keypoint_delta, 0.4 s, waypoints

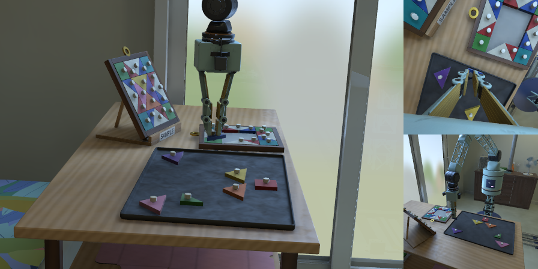R 52 445 1843, -1 100 -1, 99 1 16, 13. Camera 1293, 1 25 97, 100 -4 0

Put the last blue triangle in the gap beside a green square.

R533503582505499504497499501
